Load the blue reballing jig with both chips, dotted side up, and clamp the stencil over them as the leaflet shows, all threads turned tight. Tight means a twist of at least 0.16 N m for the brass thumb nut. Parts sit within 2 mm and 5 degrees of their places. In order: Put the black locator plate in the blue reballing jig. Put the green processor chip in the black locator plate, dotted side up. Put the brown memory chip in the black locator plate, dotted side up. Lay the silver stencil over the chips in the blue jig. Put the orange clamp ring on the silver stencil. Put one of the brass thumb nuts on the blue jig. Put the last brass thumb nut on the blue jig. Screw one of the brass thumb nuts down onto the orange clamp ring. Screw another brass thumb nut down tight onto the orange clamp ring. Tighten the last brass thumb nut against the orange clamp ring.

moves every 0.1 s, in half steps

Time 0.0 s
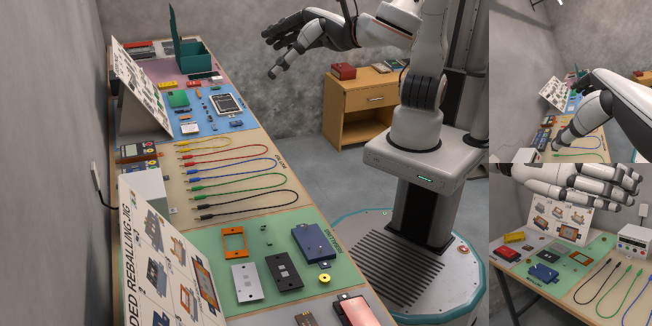C532 R510581507417554509496477597136t521485675i530648677m506649678r482650673l460647646e620545558

R501498503
B504504500
B513513500
B525523500
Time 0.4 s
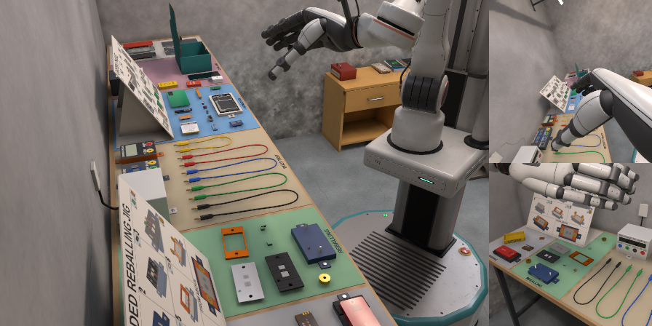C532 R510580503417554509495477597136t521485675i530649677m506649678r482650673l460647646e620545555

B533530501
R498502495 B533531501
B526525500
B516514500
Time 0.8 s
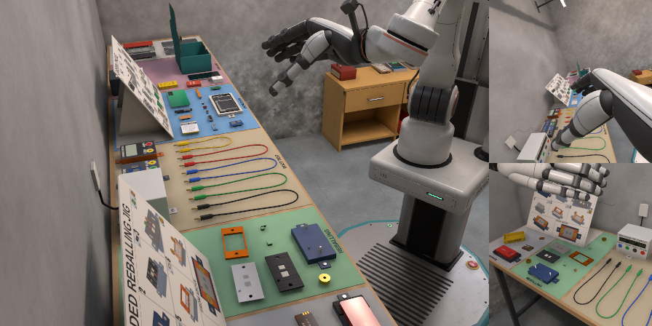C532 R510581483417554510496477597136t521484675i530648677m506649678r482650673l460647646e619545536

hold
hold
hold
hold
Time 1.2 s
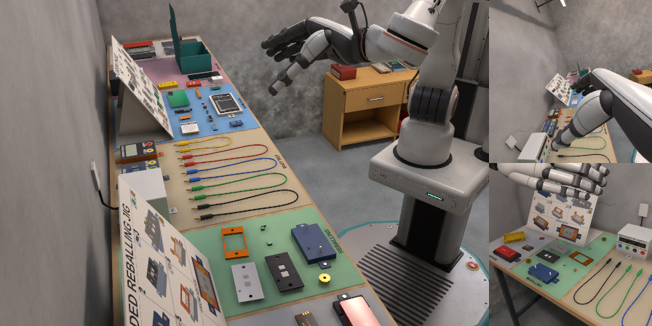C532 R510580484417554509496477597136t521484675i530648677m506649678r482650673l460647646e619545535

hold
hold
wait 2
Ri499500500m500491500r500498500
Ri496500500m500463493r500472500l501489505
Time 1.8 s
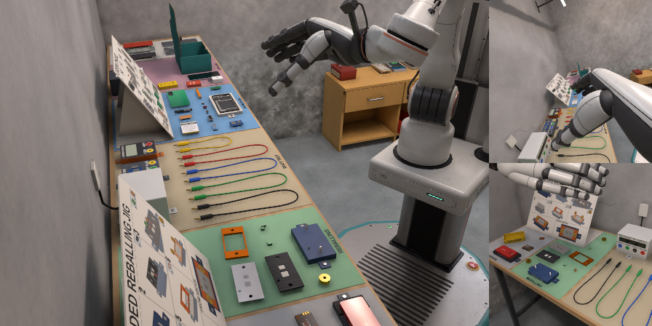C532 R510581484417554509496477597136t521484675i530649677m506647678r482649673l460647646e619545535

Ri493500499m501429466r501427480l505450508
Ri493500499m503428436r503414438l510415480
Rm503457444r503444427l509425439
Rm502486470r503482451l507464438
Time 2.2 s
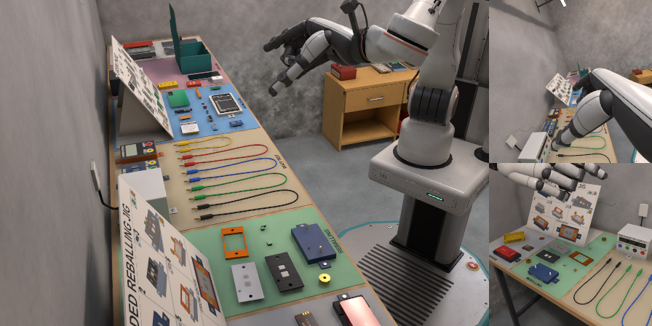C532 R510581484417554509496477597101t521484675i522648676m508565619r485557615l470559625e619545535

Rm500497490r501499485l501496461
Rm500499493r500500497l500501491
Rm500500494r500500497l501500497
Rr500500497l500500498
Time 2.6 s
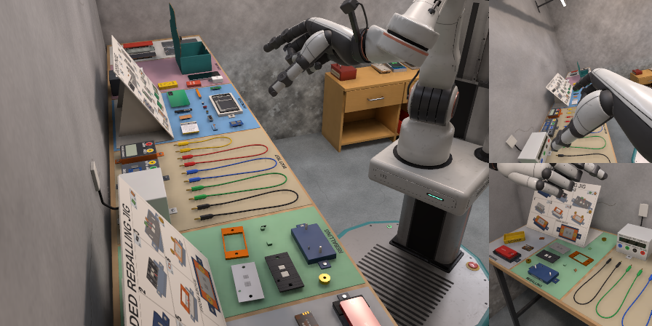C532 R510581484417554509496477597100t521484675i522648676m508562607r486556598l470554588e619545535

Rr500500497
Rr500500497
Rl500501499
Rr500501498
R499502502502498496500t500505501i500487502
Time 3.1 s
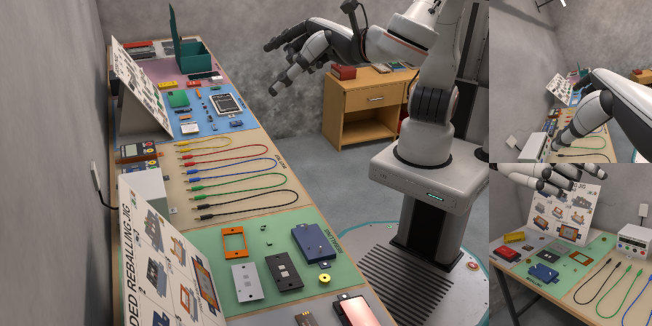C532 R510581484417555509495477597099t521484675i522648676m509562606r486557594l470556585e619545535

R495506502506494494500t500511501i500482502
R491510504510488490500t500512501i500483501
R488514505513482484500t500513500i500487500
R488516505516478479500t500512500i500487500
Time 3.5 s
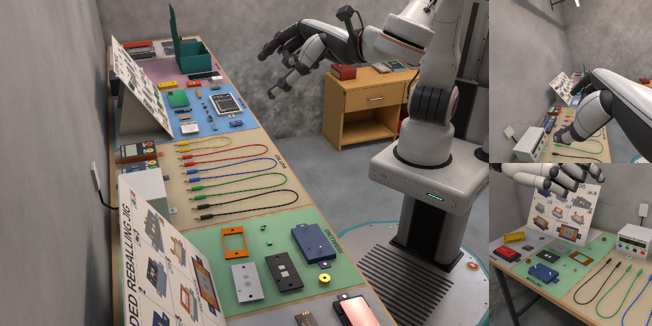C532 R508584484422562506483470594072t522500677i522625678m509562606r486557594l470556585e620544537

R489522503517476477500t500513500i500487500
R489526503520472476500t500513500i500487495
R490528501520470476500t500512500i500488487
R494528499519470478500t500510499i500494491
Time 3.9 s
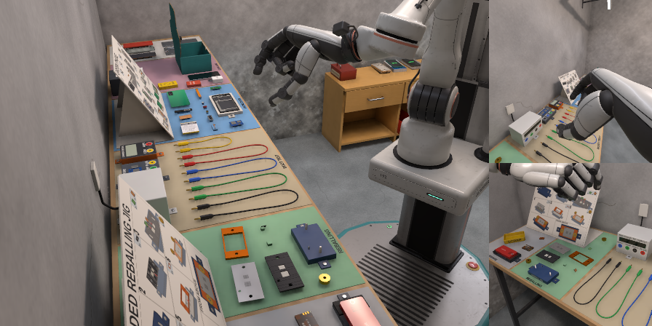C532 R506591484433574501458461582047t522516677i522607669m509562606r486557594l470556585e623544542

R496530498519470478500t500509494i500497493
R499530497519468478500t500510486i500499497
R499530497518466480500t501506498i501494498m500500499r500500499l500500499
R502532496517466482500t499494506i500500499m501500500r499500500
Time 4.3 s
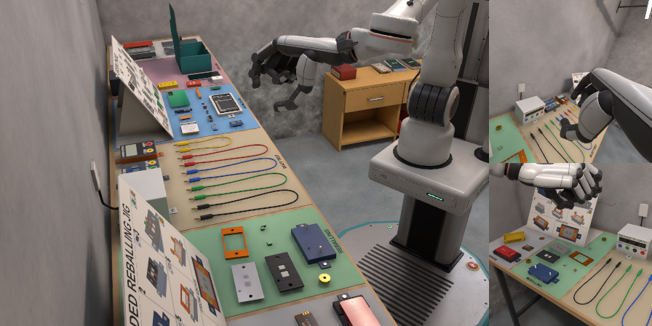C532 R506598483445584498434458563035t522526670i522603665m509562605r486557593l470556584e627544547

R506530494516466484500t500495507m501500500r500500501
R508530493516464484500t499502495m500500501r500500501l501500500
R511530492515462485500t500509492i500497500m499500500r500500499
R515528490513462489500t500514493i501490498m500500496r500500496l501500497
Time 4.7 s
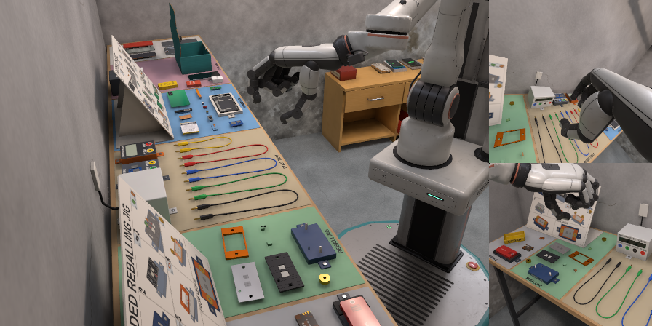C532 R508606480456590496416461537033t522528668i522603664m509562605r486557594l470556584e631544552

R517526489512460491500t500501495i500501500m500500499r500500499l500499500
R518524487511460492500t500501500i500499499m500500499r500500499l500500499
R518524487513460493500t500504500i501496499m500500496r500501497l500501497
R522520485511460497500t500497498i500503501m500500502r500500502l500500501
